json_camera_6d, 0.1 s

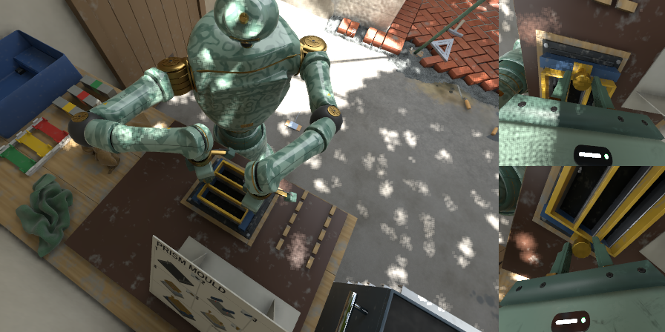R -140 25 755, -2 42 91, 30 87 -40, 40. L 23 112 715, -4 42 91, -52 77 -38, 39. Base. Camera 815, 3 -42 -91
{"right": {"position": [-0.140, 0.025, 0.755], "rotation": [0.954, -0.265, 0.141, 0.300, 0.868, -0.395], "gripper": 0.040}, "left": {"position": [0.023, 0.112, 0.715], "rotation": [0.856, 0.482, -0.188, -0.516, 0.769, -0.377], "gripper": 0.039}, "base": [0.000, 0.000, 0.000]}

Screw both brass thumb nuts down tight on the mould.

{"right": {"position": [-0.141, 0.025, 0.755], "rotation": [0.721, -0.623, 0.304, 0.693, 0.659, -0.294], "gripper": 0.040}, "left": {"position": [0.023, 0.112, 0.715], "rotation": [0.997, 0.077, -0.005, -0.071, 0.905, -0.419], "gripper": 0.039}, "base": [0.000, 0.000, 0.000]}
